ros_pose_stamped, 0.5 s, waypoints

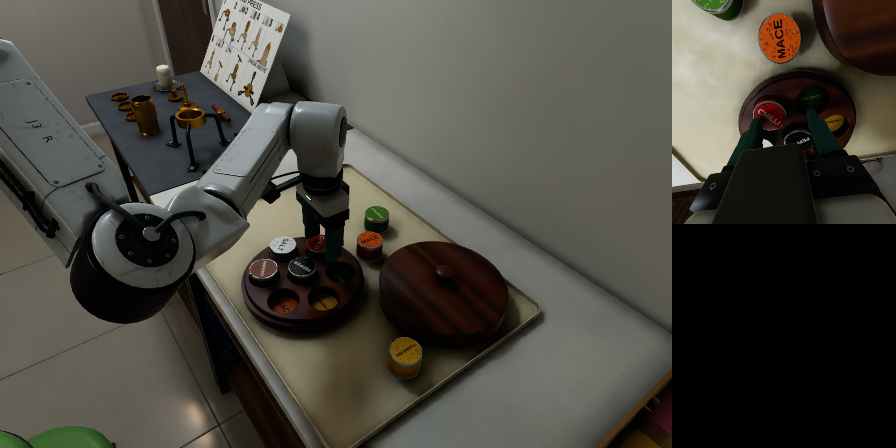R 733 -139 925, 0 0 -100, 0 -100 0, 63. Base. Camera 419 -669 1469, 42 65 -63, 84 -54 0
pose: {position: {x: 0.7330, y: -0.1387, z: 0.9254}, orientation: {x: 1.000, y: 0.001, z: -0.002, w: 0.000}}
gripper: {position: 0.0628}
base: {forward: 0.0000, left: 0.0000, turn_left: 0.000}

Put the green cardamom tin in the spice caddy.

pose: {position: {x: 0.8914, y: -0.0932, z: 0.9257}, orientation: {x: 1.000, y: 0.001, z: 0.000, w: 0.000}}
base: {forward: -0.0001, left: 0.0000, turn_left: 0.000}
